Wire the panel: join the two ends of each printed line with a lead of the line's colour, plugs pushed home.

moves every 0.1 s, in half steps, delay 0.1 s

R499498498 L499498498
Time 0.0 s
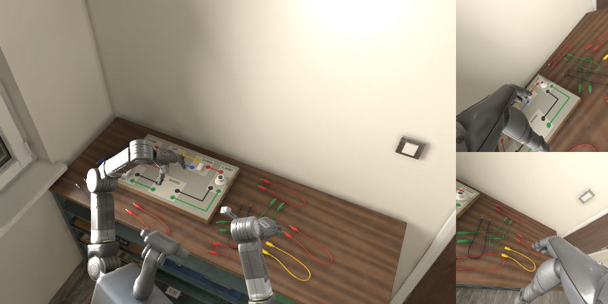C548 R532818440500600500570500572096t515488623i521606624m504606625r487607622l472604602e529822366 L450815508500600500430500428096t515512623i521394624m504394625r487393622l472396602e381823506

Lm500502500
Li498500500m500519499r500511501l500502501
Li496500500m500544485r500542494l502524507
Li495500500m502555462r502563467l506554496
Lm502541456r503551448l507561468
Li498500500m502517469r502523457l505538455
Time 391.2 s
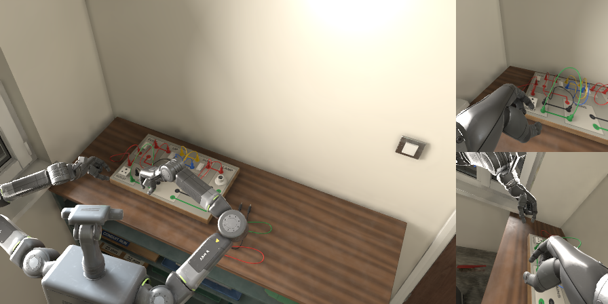C548 R423837507481598492425491566011t515528624i515566625m506544575r490540566l478539560e508804444 L380839528565576507512499401018t515476624i515431625m506457575r490459566l479461559e280821470

R490500480515464490500
R492502479516464492500
R492502479516464492500
R491502482516462492500
R491500482517462494500e496510509
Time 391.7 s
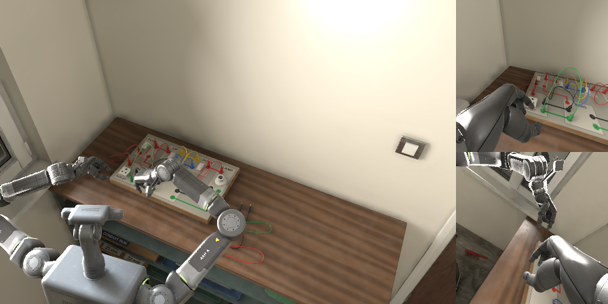C548 R421838503490599501408490539011t515528624i515566625m506544575r490540566l478539560e507808447 L380839528565576507512499401018t515476624i515431625m506457575r490459566l479461559e280821470

R491500482518464496500
R492500479516466496500
R497500486510476497500
hold
R501498497
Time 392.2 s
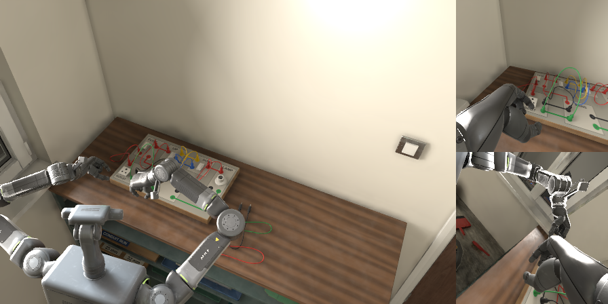C548 R419839500492599509402490516011t515528624i515566625m506544575r490540566l478539560e506810448 L380839528565576507512499401018t515476624i515431625m506457575r490459566l479461559e280821470

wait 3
L501498497
hold
hold
B500497499
B501489496
L503498496 B503477492
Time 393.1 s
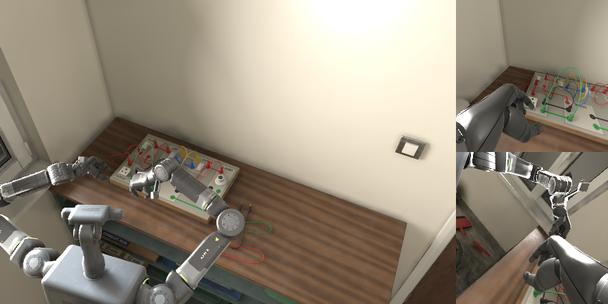C548 R419839500492599509402491517011t515528624i515566625m506544575r490540566l478539560e508810447 L380839528565576507512499401018t515476624i515431625m506457575r490459566l479461559e282821470

B505463488
B506452485
B507443482
R503498496 B507437479
B508433478
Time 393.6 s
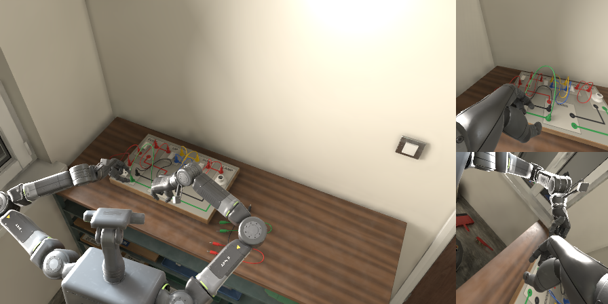C548 R448839495492599509403490522011t515528624i515566625m506544575r490540566l478539560e536810436 L410839525565576504506499400018t515476624i515431625m506457575r490459566l479461559e311821472

B508431477
B508433478
B507437479
B507443481
B506452484
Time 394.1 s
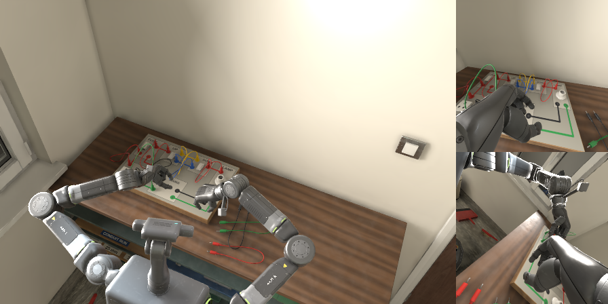C548 R489839483493599510405490529011t515528624i515566625m506544575r490540566l478539560e571810419 L453839516565576499499499400018t515476624i515431625m506457575r490459566l479461559e349821471

B504462488
B503474492
B502487496
hold
L494500501
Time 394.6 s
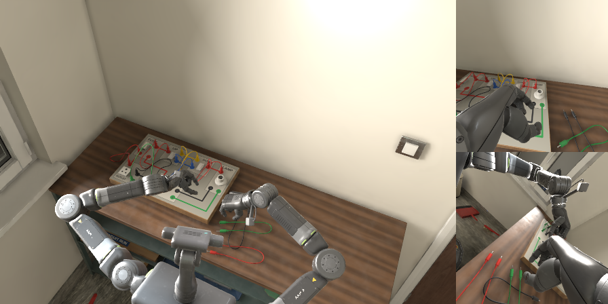C548 R506838477493599510406490532011t515528624i515566625m506544575r490540566l478539560e583810412 L472839511565576497495500400018t515476624i515431625m506457575r490459566l479461559e363821470

hold
hold
hold
hold
hold
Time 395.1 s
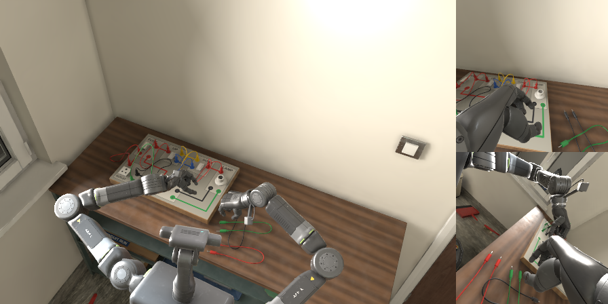C548 R505839478493599510406490532011t515528624i515566625m506544575r490540566l478539560e583810412 L471839512565576496495499400018t515476624i515431625m506457575r490459566l479461559e363821470

hold
R495502489506486499500 L494502483500514500500
R489506479514474497500 L487508471501526502500
R484510472518464496500 L483514462501534502500
R482508473519464497500 L484518463501536502500
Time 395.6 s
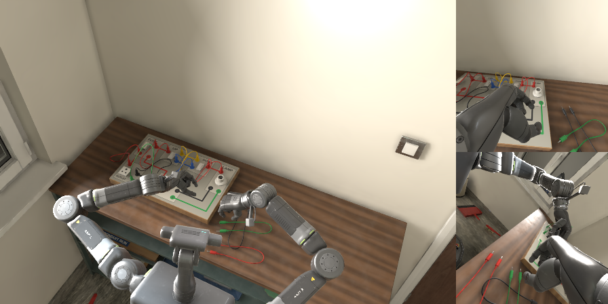C548 R504840476493599515403490521011t515528624i515566625m506544575r490540566l478539560e584812413 L469841508564576490485499401018t515476624i515431625m506457575r490459566l479461559e360824467

R483510475517464498500 L487524469500536500500
R486512476518464500500e503524505 L487530475500536500500
R488514477519464502500e504522503 L493536481502530499500
R488516477519462502500 L496538487503524501500
R488518477518464504500 L498528492501514502500
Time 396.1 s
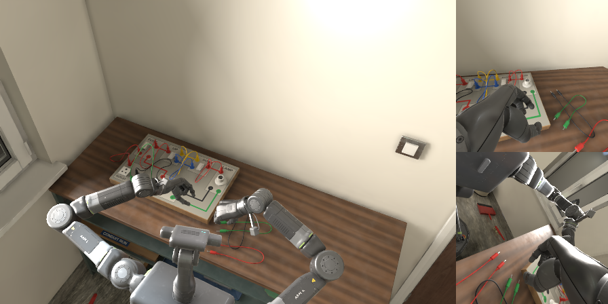C548 R500843471488596527401490490011t515528624i515566625m506544575r490540566l478539560e585818414 L466848502559576473459500409018t515476624i515431625m506457575r490459566l479461559e355828463

R489518479518464504500
R490520480516464505500
R490520480516464505500
R490522480515464508500
R491522482516464510500
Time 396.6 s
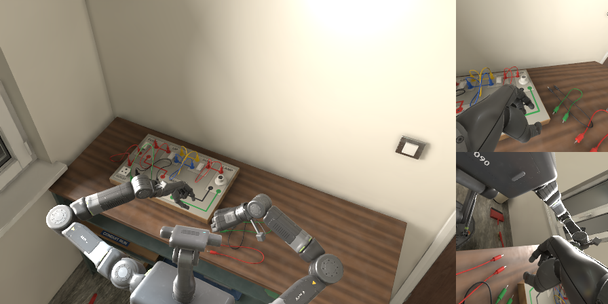C548 R497847467475590535409490460011t515528624i515566625m506544575r490540566l478539560e585828415 L466851501557577471455500411018t515476624i515431625m506457575r490459566l479461559e355828463

R493524486516464510500e498540505
R495526485514462511500e496538506
R496526487514464511500
R496526488513464512500
R497526490513464513500
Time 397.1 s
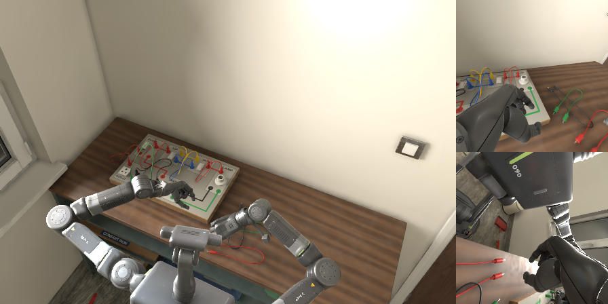C548 R494853464457583536426490434011t515528624i515566625m506544575r490540566l478539560e584838416 L466851501557577471455500411018t515476624i515431625m506457575r490459566l479461559e355829463

R498528492512462514500
R498528492512462514500
R499528494510464515500
R500528496508464516500e481534512
R500530496508464516500
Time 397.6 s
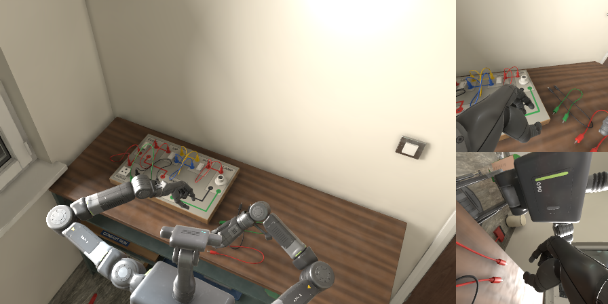C548 R493860463438574527450490414011t515528624i515566625m506544575r490540566l478539560e580848419 L466851501557577471455500411018t515476624i515431625m506457575r490459566l479461559e355829463

R501528497508464516500
R499532498505466515500
R499540498504476512500
R499546498501486506500
R500534496501494502500
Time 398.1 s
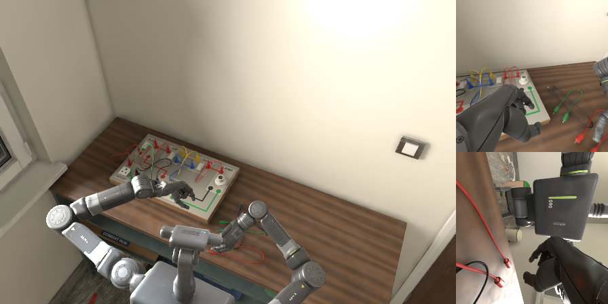C548 R492868462424564513475489404011t515528624i515566625m506544575r490540566l478539560e575856422 L466851502557577471455500411018t515476624i515431625m506457575r490459566l479461559e355829463

hold
R501500497
hold
hold
hold
R501516497e501502497
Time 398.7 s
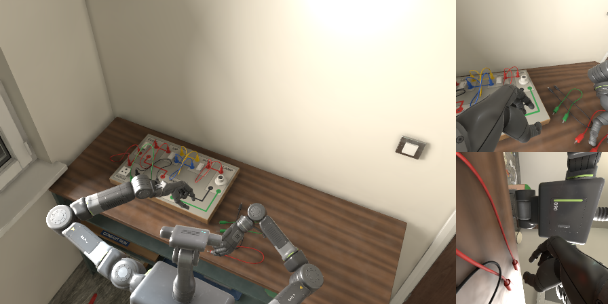C548 R492871462424564511477489403011t515528624i515566625m506544575r490540566l478539560e575857422 L466851501557577471455500411018t515476624i515431625m506457575r490459566l479461559e355829463

R501532497
R501540497
R501532497
R501524497
R501516497
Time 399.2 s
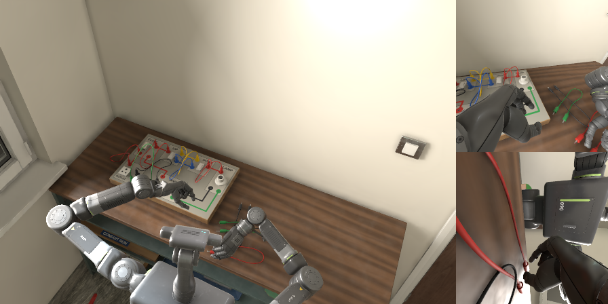C548 R492879462424564512476489403011t515528624i515566625m506544575r490540566l478539560e575861420 L466851501557577471455500411018t515476624i515431625m506457575r490459566l479461559e355828463

R501510497
Rt503499501
hold
R499502498t506498501
Rt507497501
Rt505504501i500495500
Rt504504501
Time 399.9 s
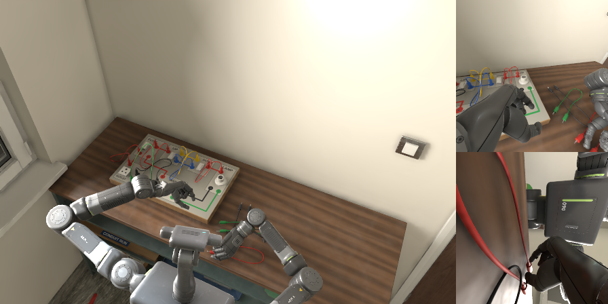C548 R492880462424564512476490403009t511530624i515565626m506544575r490540566l478539560e575861420 L466851501557577471455500411018t515476624i515431625m506457575r490459566l479461559e355828463

Rt504505500i500495500
Rt504506500i500495500
Rt504507500i501494500
Ri501493500
Rt504503499i501496499
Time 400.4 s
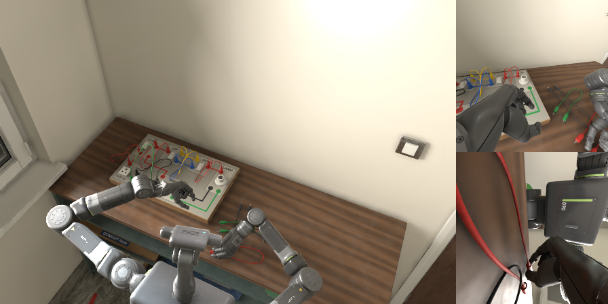C548 R492880462424564512476490403002t511535625i515559627m506544575r490540566l478539560e574861420 L466851501557577471455500411018t515476624i515431625m506457575r490459566l479461559e355828463

Rt504513496i502487495m500500498r500500498l501500499
Rt505523491i504477490m500500497r500500497l501500497
Rt506529487i506471485m500500497
R501492497m500500497r500500497l501500497
R504474498i503471485m500500497r500500497
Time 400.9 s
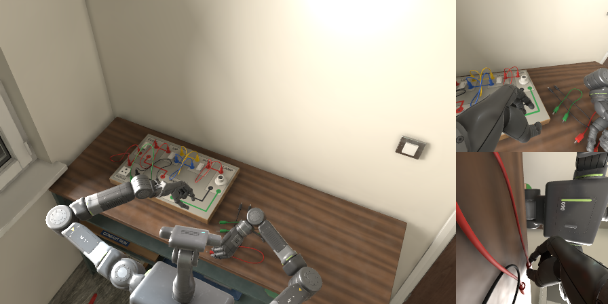C548 R492879462424564511477489403000t510538623i517558626m506544571r490540563l479539557e574861420 L465851501557577471455500411018t515476624i515431625m506457575r490459566l479461559e355828463

R503440501504504503500t509527488i505471486m500500497r500500497l500500498e509472504
R502412499504512509500t510521493i503479492m500500497r500500497l500500498e521466496
R504396500507520514500t510513497i502487496m500500497l500500498e529468486
R507390501508524516500m500500497r500501497l500501498e529472481
R508384507511526517500t509516495i499483493m500500497l500501498e527470482
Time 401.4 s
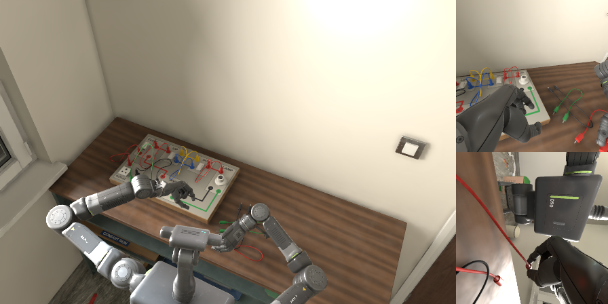C548 R493860463421558522467491406000t511536624i518557626m506544566r490540559l479540553e579854418 L466851501557577471455500411018t515476624i515431625m506457575r490459566l479461559e355828463

R509386509512526519500t508520493i501481492m500500497e523470484
R508384512512526519500t506524490i503478490r499501499l500501499e522468487
R508386512512526519500t503521492i503482492m500501498l500501499e519466488
R509386513513526516500t502519493i503484493r500501499e516464492
R510386515515526517500t503520492i503481492r500501499l500501499e514462493
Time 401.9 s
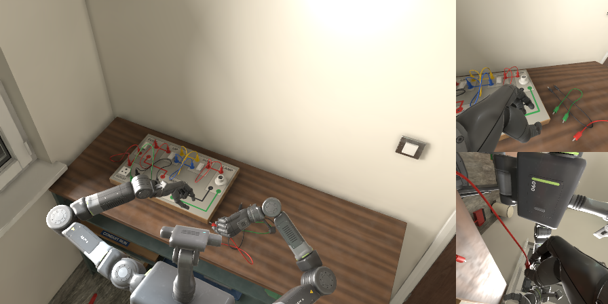C548 R494833467422544544448494415000t515536625i516557626m506545563r490541557l478541551e584846415 L466851501557577471455500411018t515476624i515431625m506457575r490459566l479461559e355828463

R510386515514526515500t502515495i502486495e513460494
R511386517514526515500r500501499e509458496
R511386517516526514500e507456496
R510386515516526514500t501515495e506454495
R507386514518526513500e503450496
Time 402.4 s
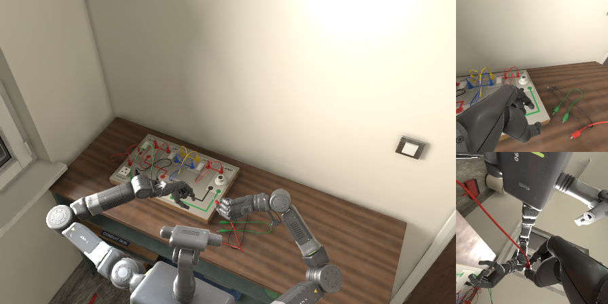C548 R497806472429528565432497427001t514536625i516558626m506545563r490543556l478542551e586836414 L466851501557577471455500411018t515476624i515431625m506457575r490459566l479461559e355829463

R507386514518526513500e501446497
R506388513519524511500t502516494i503484494e500444496
R508388512519526511500t502514495i503486495e499442494
R507386510516522510500t501514495e492436497
R504388507513516507500i502486495e484436504
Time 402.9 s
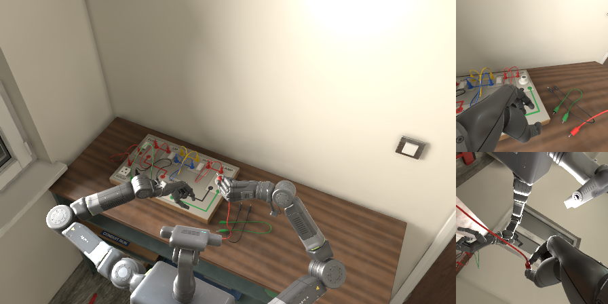C548 R499778477442512581419500442001t514536624i517558626m506545563r490543556l478542551e586821413 L466851501557577471455500411018t515476624i515431625m506457575r490459566l479461559e355829463

R503396505506508504500e474434511
R504408503e473440509
R504420500503502501500
R504434498
R513452496
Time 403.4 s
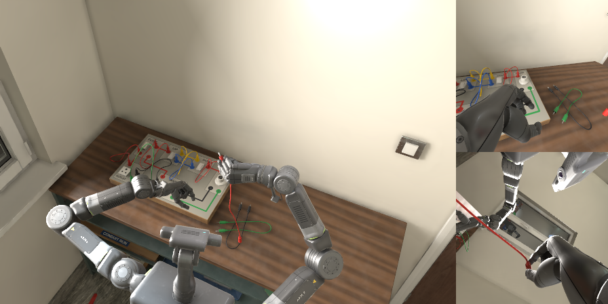C548 R500757478445509583417500445000t512536624i517558626m506545563r490543556l478542551e580808416 L466851501557577471455500411018t515476624i515431625m506457575r490459566l479461559e355829463

R533476495
R553492494
R561498492
R563498491e520508481 L518500491
R560498490 L542504481
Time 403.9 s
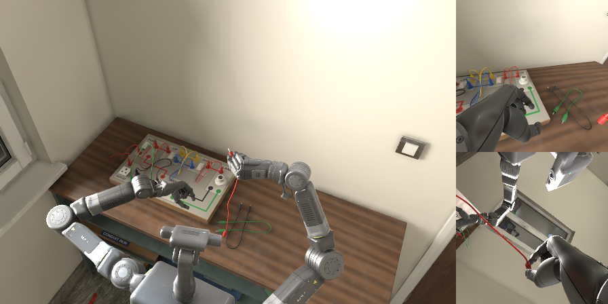C548 R510755477445508583417500445000t512536624i517558626m506545563r490543556l478542551e582808413 L466851501557577471455500411018t515476624i515431625m506457575r490459566l479461559e356828463

R561498492 L572510470
R563498491 L593516462
R562506494 L605522459e568468569
R561516492 L607524455
R558534491e528530475 L607528455
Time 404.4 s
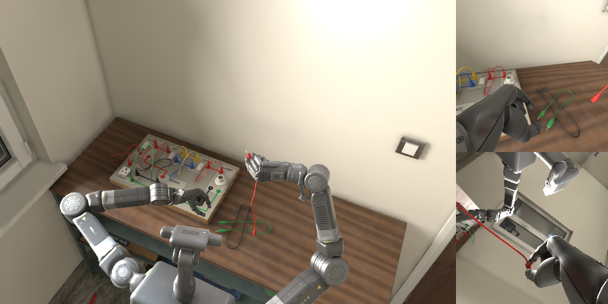C548 R524756476445508583417500445000t512536624i517558626m506545563r490543556l478542551e585811410 L487855493557577471455500411018t515476624i515431625m506457575r490459566l479461559e370822477

R560554490 L605530456
R547572492 L597534458
R527576495 L588536462501498497500
R505566497 L573538468e589510538
R496550497 L557538471e571516529
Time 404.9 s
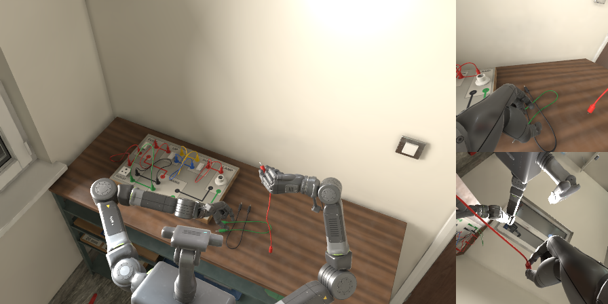C548 R534772475445508583416500445000t512536624i517558626m506545563r490543556l478542551e592824404 L510864484558577471455500411018t515476624i515431625m506457575r490459566l479461559e393822490

R496530496 L538528478
L519518488
hold
hold
hold
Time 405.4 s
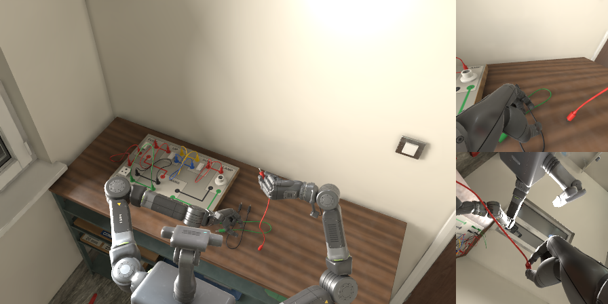C548 R534776474445508583416500445000t512536624i517558626m506545563r490543556l478542551e593827402 L515868481558576472455500410018t515476624i515431625m506457575r490459566l479461559e400824492

hold
hold
R497498499
L497498499
hold
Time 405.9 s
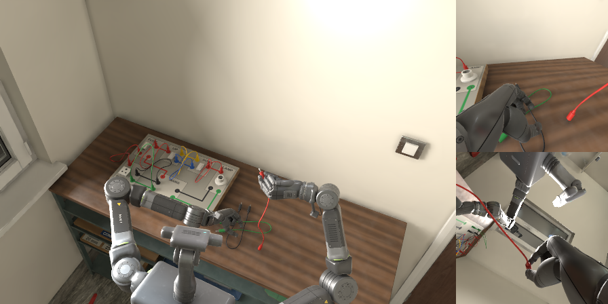C548 R533776475445508583416500445000t512536624i517558626m506545563r490543556l478542551e593827403 L515868481558576472455500410018t515476624i515431625m506457575r490459566l479461559e399824492

L497498499
hold
hold
hold
hold
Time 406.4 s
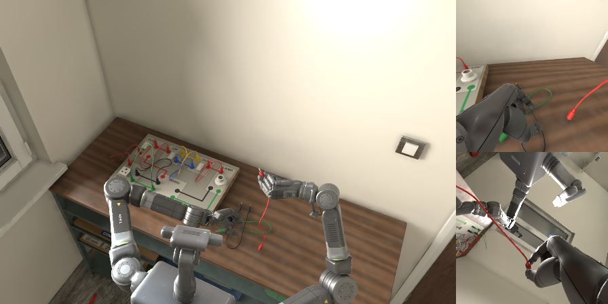C548 R533776475445508583416500445000t512536624i517558626m506545563r490543556l478542551e593827403 L514868481558576472455500410018t515476624i515431625m506457575r490459566l479461559e399824492

hold
hold
hold
hold
hold
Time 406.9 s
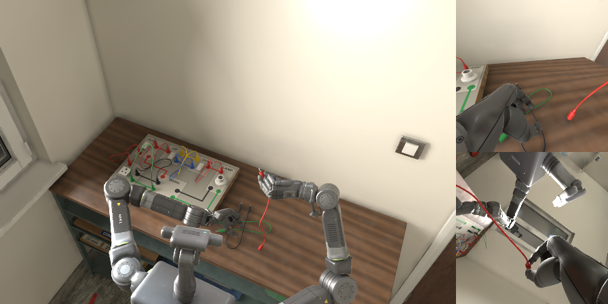C548 R533776475445508583416500445000t512536624i517558626m506545563r490543556l478542551e593827403 L514868481558576472455500410018t515476624i515431625m506457575r490459566l479461559e399824492

L523502484499506512500t500503500i500496500
L550506470499510525500
L571510458499516534500e623450512
L573512459499516534500e623450503
L567512460499514530500
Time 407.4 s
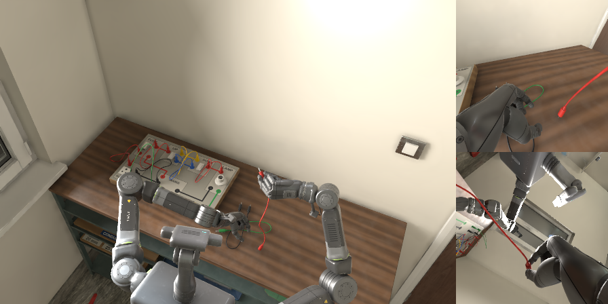C548 R534776475445508583416500445000t512536624i517558626m506545563r490543556l478542551e593827403 L525871475540585467449491415023t515479624i515427625m506457575r490459566l479461559e418817494

L557510462499510521500
L544510467501506511500
L534508474
R496498500 L519504484
hold
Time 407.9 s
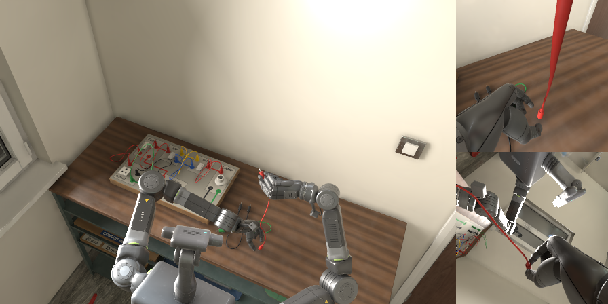C548 R534776474445508583416500445000t512536624i517558626m506545563r490543556l478542551e593827403 L535874468530589465446486417023t515479624i515427625m506457575r490459566l479461559e434815493

hold
hold
hold
hold
L508498494501498506500t500498500i500502500
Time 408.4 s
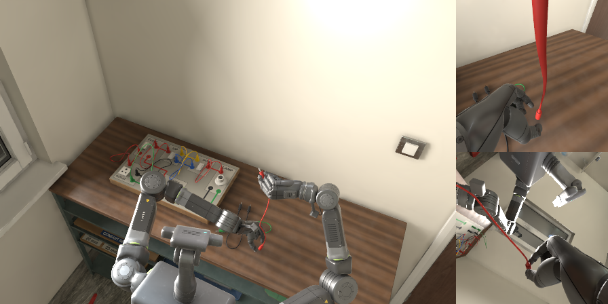C548 R534776475445508583416500445000t512536624i517558626m506545563r490543556l478542551e593827403 L535873468530589465446486417023t515479624i515427625m506457575r490459566l479461559e434815493

L517500489502498513500t500496500i500504500
L517500489i500504500
Lt500496500i500504500
Li500504500
Lt500497500i500504500
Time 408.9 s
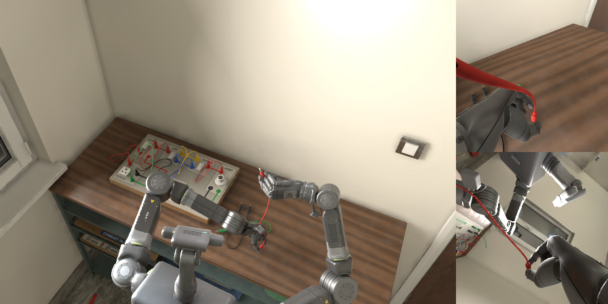C548 R534776475445508583416500445000t512536624i517558626m506545563r490543556l478542551e593827403 L538874466525591466447484417015t515474624i515431625m506457575r490459566l479461559e439813491

Li500504500
Lt500497500i500504500
Lt500497500i500505500
Li500505500
Lt499497500i500505500
